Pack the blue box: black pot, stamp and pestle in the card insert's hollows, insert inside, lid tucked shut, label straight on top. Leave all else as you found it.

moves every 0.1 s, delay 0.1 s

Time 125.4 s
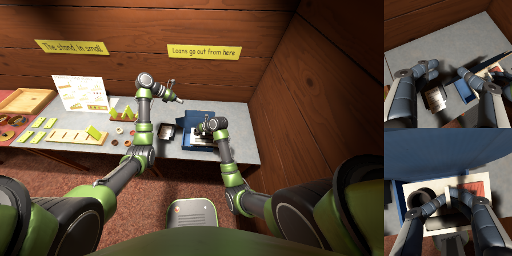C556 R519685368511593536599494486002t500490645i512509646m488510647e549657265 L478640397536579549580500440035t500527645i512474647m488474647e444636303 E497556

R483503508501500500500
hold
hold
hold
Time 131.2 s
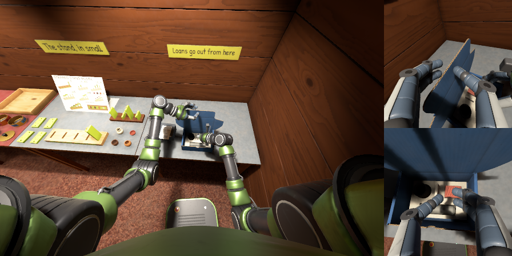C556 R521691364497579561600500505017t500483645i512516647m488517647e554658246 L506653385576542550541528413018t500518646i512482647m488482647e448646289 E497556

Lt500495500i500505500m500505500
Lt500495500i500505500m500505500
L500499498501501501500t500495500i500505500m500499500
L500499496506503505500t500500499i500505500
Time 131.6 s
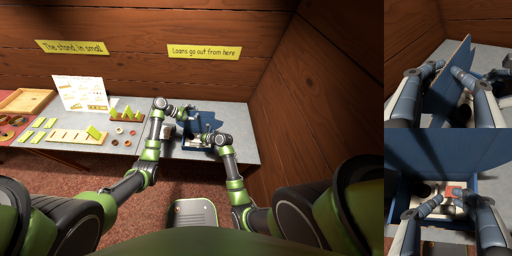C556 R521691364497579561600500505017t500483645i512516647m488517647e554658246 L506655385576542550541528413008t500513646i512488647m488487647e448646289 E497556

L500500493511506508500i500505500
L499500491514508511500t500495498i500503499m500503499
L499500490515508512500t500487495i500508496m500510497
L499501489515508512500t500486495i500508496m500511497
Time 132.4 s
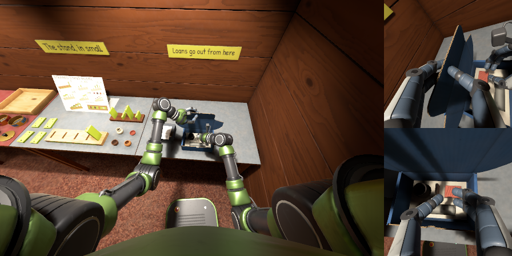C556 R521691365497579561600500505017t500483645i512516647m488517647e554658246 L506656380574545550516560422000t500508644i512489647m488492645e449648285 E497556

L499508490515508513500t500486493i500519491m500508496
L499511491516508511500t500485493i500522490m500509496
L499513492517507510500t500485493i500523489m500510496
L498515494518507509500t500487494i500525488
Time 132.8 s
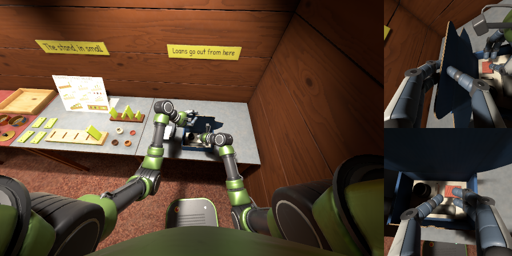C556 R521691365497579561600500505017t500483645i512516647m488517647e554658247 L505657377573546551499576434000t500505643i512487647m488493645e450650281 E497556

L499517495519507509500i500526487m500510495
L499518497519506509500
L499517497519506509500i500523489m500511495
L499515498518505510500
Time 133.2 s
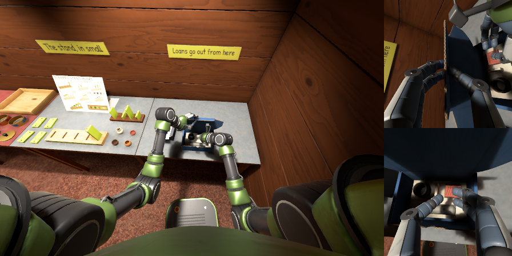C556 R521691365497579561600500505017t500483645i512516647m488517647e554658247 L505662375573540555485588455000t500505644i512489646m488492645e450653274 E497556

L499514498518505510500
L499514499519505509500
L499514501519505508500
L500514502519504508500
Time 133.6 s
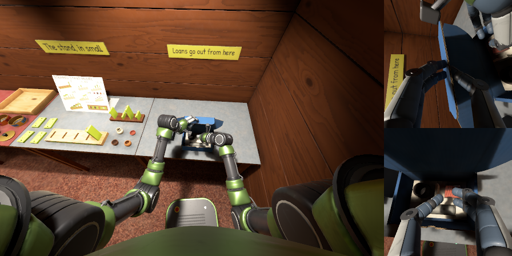C556 R521691365497579561600500505017t500483645i512516647m488517647e554658247 L505666375573535559473594477000t500506644i512490646m488493644e449655266 E497556

L500513503519504508500
L500513504519504509500t500484492i500520491
L500513505519504509500
L500513505519504509500
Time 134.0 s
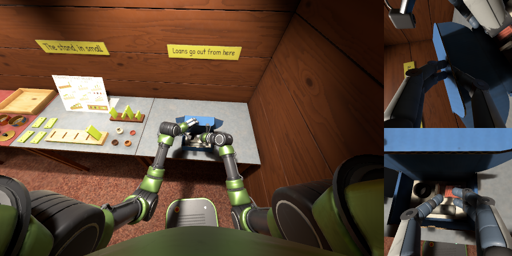C556 R521691365497579561600500505017t500483645i512516647m488517647e554658247 L505670376573528562463593502000t500508645i512490646m488493644e448657260 E497556

L500512505519503510500
L500512506519502510500
L501512506518502510500t500482490i500521490m500509497
L501509504512502508500
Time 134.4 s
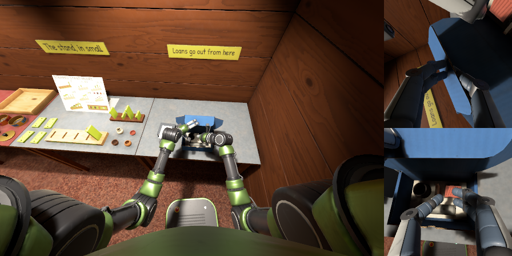C556 R521691365497579561600500505017t500483645i512516647m488517647e554658247 L505673379573520565455586525001t500509646i512489647m488493644e447657256 E497556

hold
hold
Li500521490
L500504499
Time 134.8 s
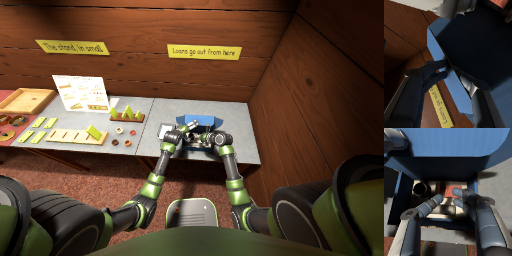C556 R521691365497579561600500505017t500483645i512516647m488517647e554658247 L506674380574515566452580536002t500509646i512488647m488493644e447658255 E497556

R501499499501499500500t500496500i500504500m500504500 Lt500486493i500516493m500506498
R506496499502497498500t500490500i500510500m500509500 L500504499499499503500t500495498i500506498m500502499
R511492500504494496500 L499504498t500501500i500499500m500499500
R516489500505492495500 L492502492t500502500i500498500m500498500
R518487500506490494500 L484499485t500504500i500497500m500498500
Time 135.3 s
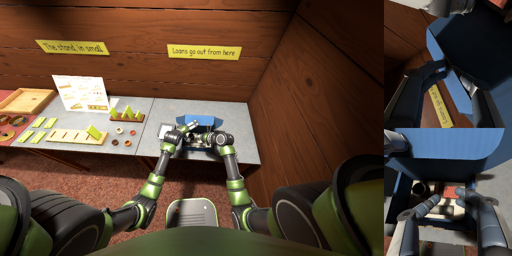C556 R523690365496578563600498508031t500475646i512523647m488523647e554658247 L506675380574516566451580536004t500510646i512487647m488491645e447658254 E497556

R521485500507488493500 L478496480t500505500i500497500m500497500
R523483500508486491500 L476494478t500513500i500491499m500486501
R525483501509486491500 L475494477t500515499i500488498m500482501
R526483502509486491500 L476495478499499499500i500489497m500487501
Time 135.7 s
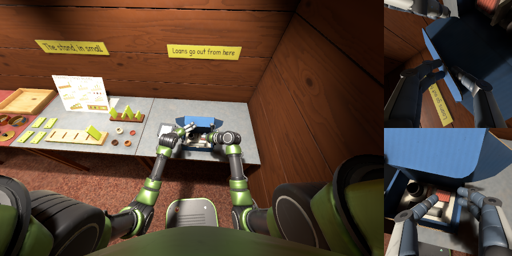C556 R530685365493573568597488522036t500473646i512526647m488526647e554658246 L499674373573518566450579535016t500516646i512479648m488486645e444658247 E497556

R526484503508486491500 L479500483495497496500i500492498m500495501
R526484504508485491500 L481506489490493492500t500502500i500500499
R526485505508485490500 L480509495484490487500i500504500
R525487507508485490500 L477509499480487484500i500505501
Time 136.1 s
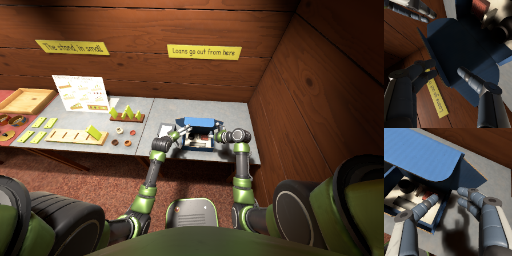C556 R539679367488566574589475537036t500473646i512526647m488526647e554658248 L491674367571518568452583528040t500527645i512469646m488472647e443658241 E497556

R524488507508486491500 L476505504477485483500
R524489509508486491500 L476501508476485483500i500502501m500504499
R522492511507485491500 L477497512475485483500m500504499
R521496514507485491500 L478494515476485483500m500502499
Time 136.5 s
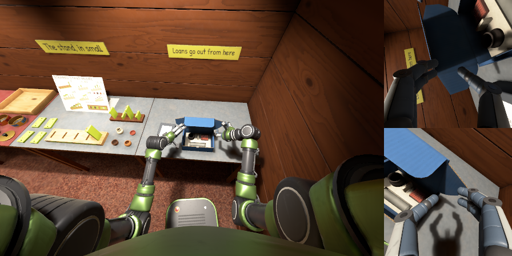C556 R548674369481560578577460549036t500473646i512526647m488526647e555658254 L482676369563524574468595497037t500527645i512473647m488473647e443658243 E497556

R519499515506485491500 L479492516476485483500m500499500
R518500515506486492500 L479492517476485483500m500499500
R515501515506487493500 L480493519475485483500
R513503514505488494500 L481494520475485483500
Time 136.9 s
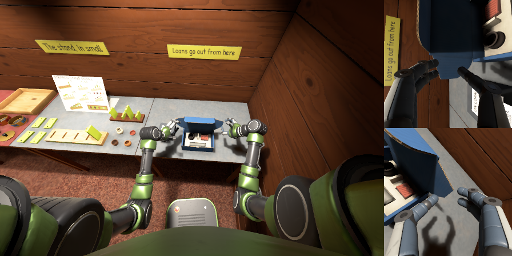C556 R555673375472556578562448559036t500473646i512526647m488526647e558657262 L474674374555534576492593464036t500527645i512474647m488474646e443658254 E497556

R509504512503491495500 L483497522476485483500
R506503509502493496500 L484499523476485483500
R503501505 L487502523477486485500
R501500501 L489503520480488487500
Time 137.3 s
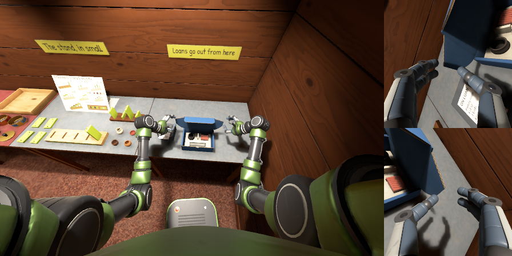C556 R559675379466554577551442564036t500473646i512526647m488526647e560656268 L468674382549546574520576438036t500527645i512474647m488474646e442655268 E497556

L493503513487492491500
hold
hold
hold
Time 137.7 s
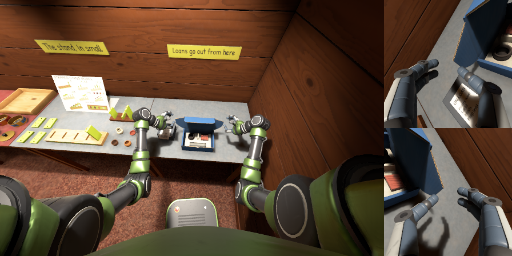C556 R559675380465554577549441564036t500473646i512526647m488526647e561656269 L465675388548554569536560429036t500527645i512474647m488474646e440652277 E497556

hold
hold
hold
hold
R494501499499497501500t500504500i500496500m500496500 L506501497498501499500t500496500i500504500m500504500
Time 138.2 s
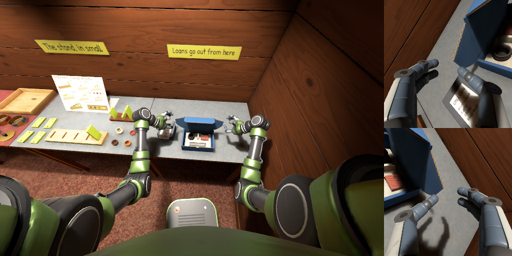C556 R559675380465554577549441564036t500473646i512526647m488526647e561656269 L465675388548554570537560429036t500527645i512474647m488474646e440652277 E497556

R487503499497495503500t500505500i500495500m500495500 L512503496496503498500t500495500i500505500
R480506500497495503500t500505500i500495500m500495500 L519505496495504497500t500495500i500505500m500504500
R476507500497496503500t500505500i500495500m500495500 L522507496496503498500t500495500i500505500m500504500
R477507500t500505500i500495500m500495500 L521506497498502498500t500495500i500505500m500504500
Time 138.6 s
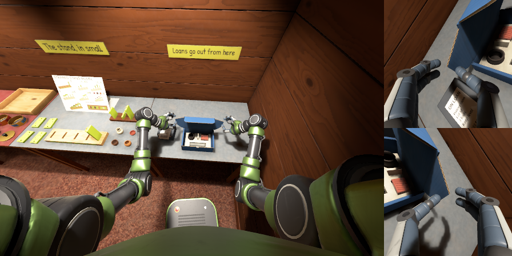C556 R554677380460555573548444568027t500477646i512522647m488521647e561655271 L470677387551556565536556425027t500523645i512478647m488478646e441651278 E497556

R481505500t500505500i500495500m500495500 L517504497t500495500i500505500m500504500
R489503499t500505500i500495500m500495500 L510502497t500495500i500505500m500504500
Rt500505500i500495500m500495500 L505501498500500500500t500495500i500505500m500504500
Rt500505500i500495500m500495500 Lt500495500i500505500m500504500
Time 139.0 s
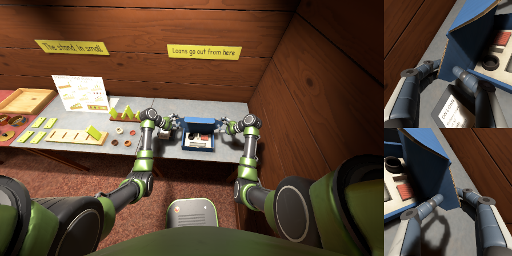C556 R548679380458556572547446569016t500483646i512516647m488516647e559655270 L476678386552556564535554424017t500517645i512484647m488482646e442651278 E497556

Rt500505500i500495500m500495500 Lt500495500i500505500m500504500
Rt500505500i500495500m500494500 Lt500495500i500506500m500504500
R499499499499500501500t500505500i500494500m500494500 L499499498499499499500t500495500i500506500m500504500
R499499496497504505500t500505500i500497500m500494500 L499499496496496495500t500500499i500503500m500504500
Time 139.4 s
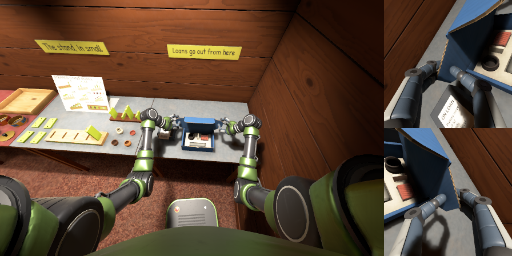C556 R548679380458556572547446569006t500488646i512512647m488511647e559655270 L476678386552556564535554424007t500512646i512489647m488487646e442651278 E497556

R499499494494509511500t500505498i500495498m500496498 L500499494492491490500t500501500i500501499m500504500
R498499492491512514500t500511494i500491495m500491495 L500499492489488487500t500496498i500505498m500502499
R497499491490512516500t500515492i500488494m500487493 L501500491488487486500t500489496i500508496m500505497
R496499491490512516500 L502500490488488486500t500484493i500512495m500509496
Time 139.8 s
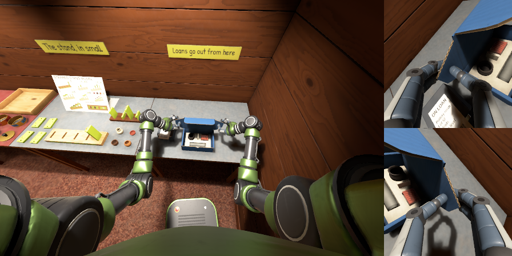C556 R548679379459556572561459568001t500491645i512509646m488510647e559656269 L476678384552557564549541423004t500511645i512491647m488488647e442652277 E497556

R495499490491513516500m500485494 L503500490488488486500t500484493i500512495m500512495
R494499490491513516500 L504499489489487485500t500487494i500512495m500513495
R492499490491513516500 L505499489489487485500m500514494
R489500488492513517500i500491497m500484493 L508500486489487484500t500489495
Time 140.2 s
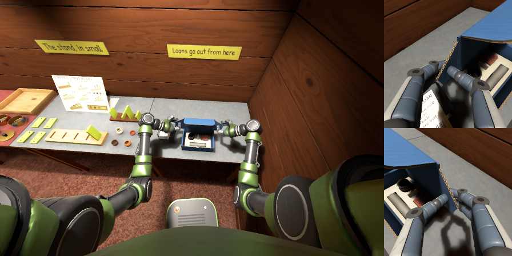C556 R546679375459557571577480560000t500493644i512507645m488510647e558657265 L477679381552557564567520428000t500506644i512493646m488488646e441653273 E497556

R487501486493513518500 L510502483490488484500
R486503484493512518500 L512503482491488483500
R486504485493512518500 L513503483491488483500i500512495m500511496
R486504487493512518500 L513504485491488483500
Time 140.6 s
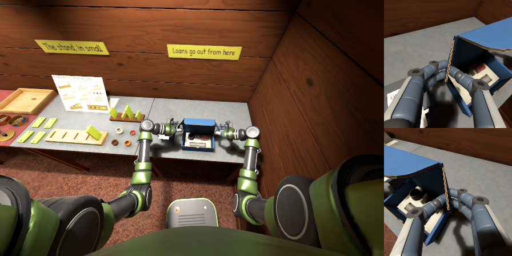C556 R542680371458555572588503548000t500493644i512507646m488509646e556658258 L480679376553555565579496439000t500507644i512493646m488491645e442655266 E497556

R486505489494512518500i500491496m500487494 L512505487491488483500
R487507488497510517500 L510507487494490484500
R489509487500509515500 L509509486498491486500
R490513484505507512500 L507513483503493487500t500487493i500511496m500508497
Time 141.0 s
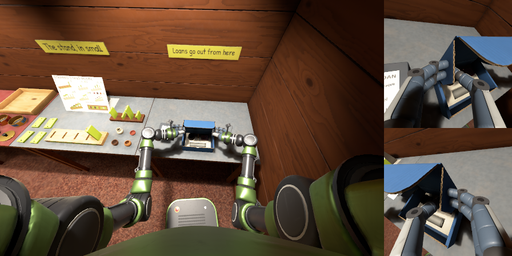C556 R538681368458550575591525534000t500491645i512507645m488508646e554658250 L484681372554551567584474452000t500508645i512493645m488491645e443657258 E497556

R491517482508506510500t500515493i500492498m500488495 L506517482507494489500
R493521481513504506500 L504521481513496492500
R495523482517501503500 L503523482517499495500
R497525484520498499500 L501524485520501499500
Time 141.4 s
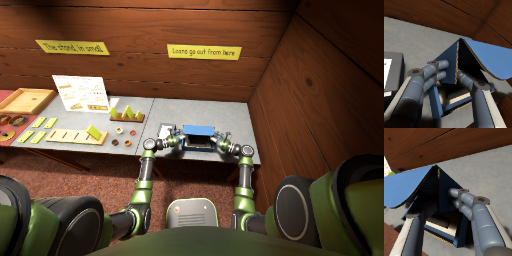C556 R536686363460536584590530530001t500491645i512508646m488510647e551658241 L485686367554536576584469456001t500509645i512493646m488490645e443658248 E497556

R498525487521497496500t500515492i500491497m500485494 L500524488521503502500
R499524489520496493500 L499524490521504504500
R500523491518496492500 L499523492520504505500
R500516494512497494500 L500516495514503504500
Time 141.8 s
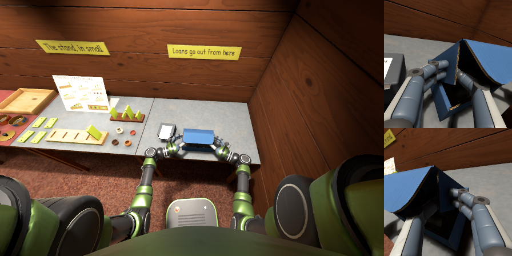C556 R536694359459516590591516538001t500491645i512508646m488510647e550658238 L484694363555516582584483448000t500509645i512493646m488490645e443658245 E497556

R499509497506498497500
hold
hold
hold
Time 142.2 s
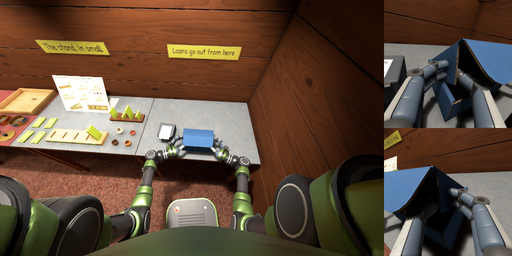C556 R537696357459509591591509540001t500491645i512508646m488510647e550658239 L484696361555510583583490446000t500509645i512493646m488491645e443658246 E497556

Lt500488494i500508497m500506497
Lt500496498i500503499m500502499
Lt500501500i500499500m500499500
Lt500502500i500498500m500498500
Lt500503500i500496500m500497500
L501500500500501501500t500504500i500495500m500495500
Lt500513500i500485501m500485501
L500500500t500514500i500483501m500484501
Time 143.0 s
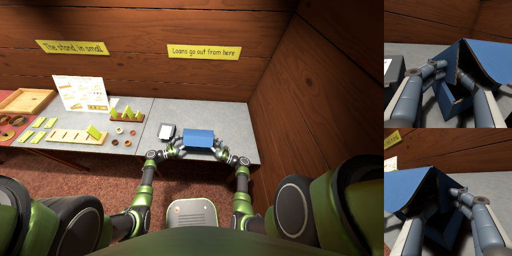C556 R537696357459510591591509540001t500491645i512508645m488510647e550658239 L484697361556511582583490445007t500513646i512489645m488488645e443658246 E497556

Ri500493498m500485493 Li500487501m500489501
hold
hold
hold
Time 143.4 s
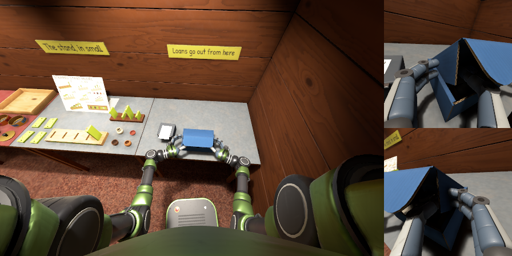C556 R537696357459510591591509540001t500491645i512508646m488510647e550658239 L484697362556511582583491445035t500527646i512474647m488474646e443658246 E497556

L499499498
L497500494
L493500488
L490500482
L487499477500500501500
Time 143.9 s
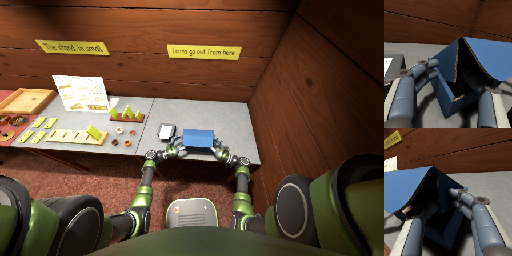C556 R537696357459510591591509540001t500491645i512508646m488510647e550658239 L483697360556511582583491444036t500527646i512474647m488474646e443658245 E497556

L487497471501501504500
L488492469502503509500
L493487472503505514500
L498483477504507517500
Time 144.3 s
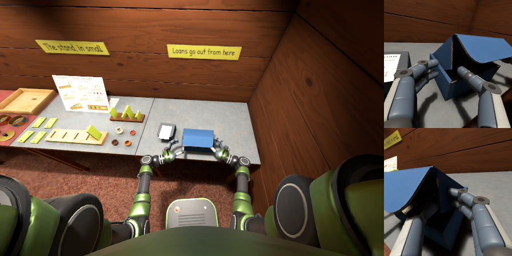C556 R537696357459510591591509540001t500491645i512508646m488510647e550658239 L478696350557513581582495443036t500527646i512474647m488474646e444658236 E497556

L502481483504508519500
L505480487504508520500
L508479491504508521500
L510479494504508520500
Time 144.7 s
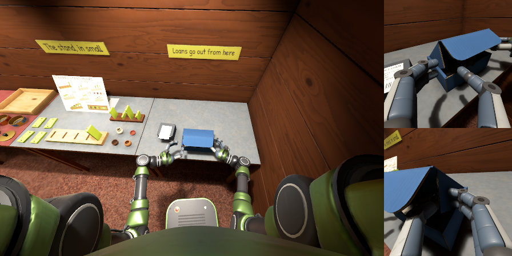C556 R537696357459510591591509540001t500491645i512508646m488510647e550658239 L479690343560523577575516436036t500527646i512474647m488474646e446657229 E497556

L511480497504508520500
L512481499504508520500
L514481502505508520500
L516482505505508520500
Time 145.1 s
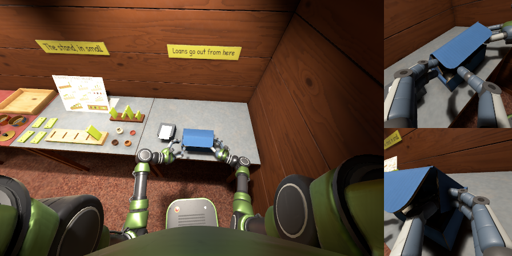C556 R537696357459510591591509540001t500491645i512508646m488510647e550658239 L483683342560534572562538431036t500527646i512474647m488474646e444657228 E497556

L519484507504508520500
Rt500515492i500494499m500484492 L521486509504508520500
L522488510504508520500
L523489511504508520500
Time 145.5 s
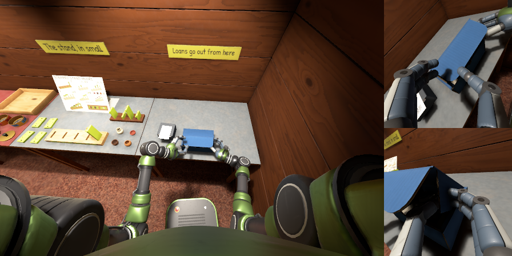C556 R537696357459510591591509540001t500491645i512508646m488510647e550658239 L489677344557545568543555428036t500527646i512474647m488474646e442658234 E497556

L524490511504508520500
L525490512504508520500
L525492513504508520500
L524494514504508520500
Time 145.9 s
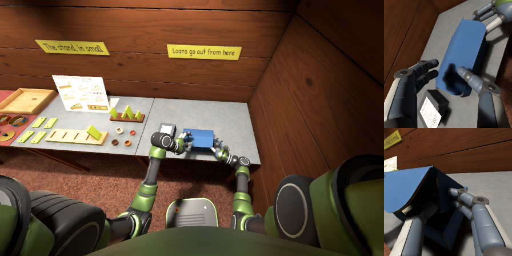C556 R537696357459510591591509540000t500491645i512508646m488509647e550658239 L498674348551556566520567428036t500527646i512474647m488474646e444658245 E497556

L522496512503507517500
L518498510503506514500
L511507507
L504515504501502504500
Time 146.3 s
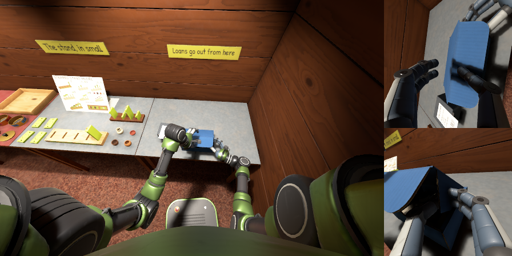C556 R536696357459510591591509540000t500491645i512508646m488509646e550658239 L506673353544563564498572431036t500527646i512474647m488474646e449657256 E497556

L500514501
L499507500
hold
Lt500502500
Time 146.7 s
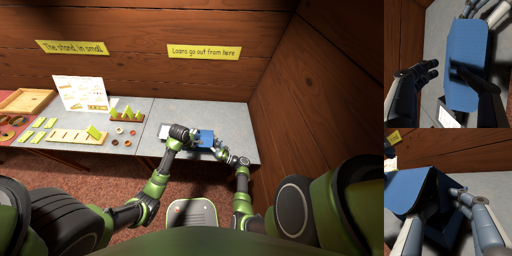C556 R537697357459510591591509540000t500491645i512508646m488509646e550658239 L507677354542564564494572431034t500525645i512474647m488474646e450657257 E497556

Lt500503500
Rt500512494i500496499m500488495 Lt500503501
Rt500504498i500499499m500496498 Lt500503501
Rt500499500i500501500m500501500 Lt500503501
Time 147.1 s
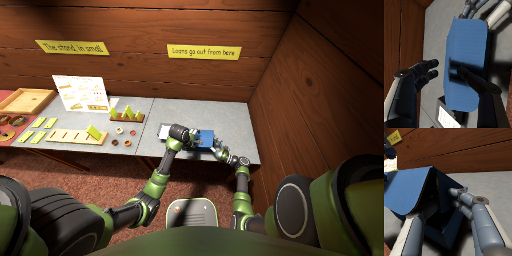C556 R536697357459510591591509540001t500491645i512508646m488509646e550658239 L507677354542564564494572431035t500526645i512474647m488474646e450657257 E497556

Rt500498500i500502500m500502500 Lt500503501
Rt500497500i500504501m500503500
Rt500496500i500505501m500504500
Rt500486500i500514501m500513500
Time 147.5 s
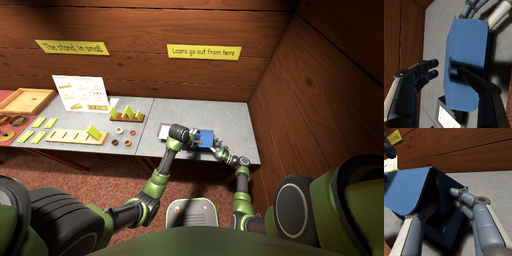C556 R536697357458510590591509541005t500489645i512510646m488512647e550658239 L507677354542564564494572431036t500527646i512474647m488474646e450657257 E497556

Rt500477499i500521500m500520500
Rt500470498i500522500m500521500
Rt500473498
Rt500480498
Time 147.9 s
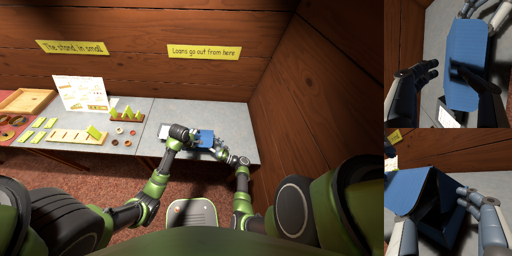C556 R536697357458510590591509541042t500469645i512528647m488528647e550658239 L507677354542564564494572431036t500527646i512474647m488474646e450657257 E497556

Lt500503500
R500499498t500496499
R502500493t500501500
R504500487t500504501
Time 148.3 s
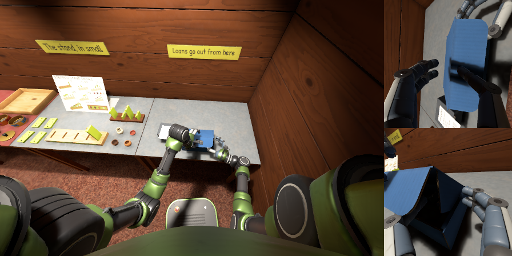C556 R536697357458510590591509541069t500450643i512535647m488536647e550658239 L507677354542564564494572431036t500527645i512474647m488474646e450657257 E497556

R507500480t500507502
R510499476499500499500t500510502
R518496478496500499500t500509502 Lt500502501
R526491485491501498500
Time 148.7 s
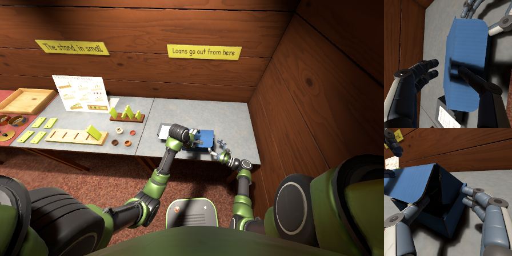C556 R539697351458511590591509541063t500456645i512535647m488536647e548657235 L507677354542564564494572431036t500528645i512474647m488474646e450657257 E497556

R530485504486502496500
R529481524482503494500
R523481541480504493500t500501500
R515482549479505493500
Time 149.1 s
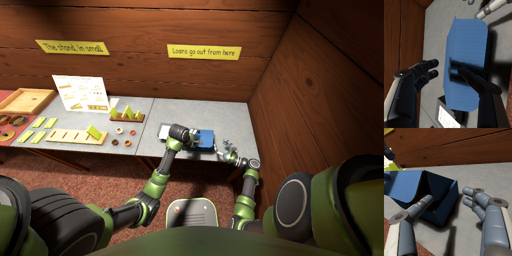C556 R548693351460526588592511538057t500462646i512536647m488536647e547657236 L507677354542564564494572431037t500528646i512474647m488474646e450657257 E497556

R505486553479506493500
R496489553480506493500
R485495551480506492500
R475501548480506492500 Lt500501500
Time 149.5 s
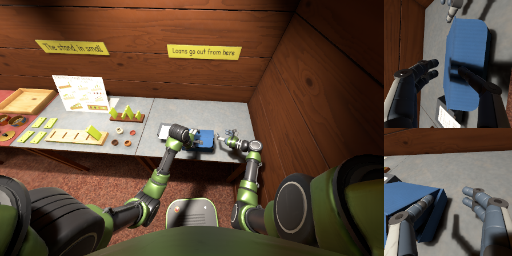C556 R552689370469551580595512529056t500463646i512536647m488536647e554658250 L507677354542564564494572431037t500528646i512474647m488474646e450657257 E497556

R464509543480506491500
R456515538481506491500
R449520531481506491500
R448524524482506492500 Lt500500501
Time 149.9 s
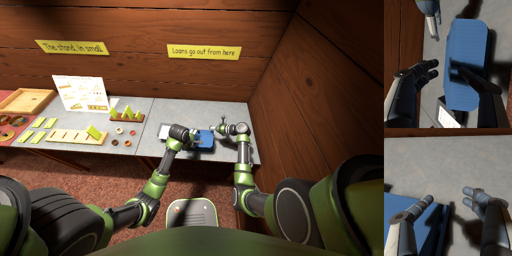C556 R541692386481573566598508519056t500463646i512536647m488536647e556656267 L507677354542564564494572431037t500528646i512474647m488474646e450657257 E497556

R453524515485506493500
R461523507488505495500
R470518500491504496500
R478515496493503497500 Lt500500499
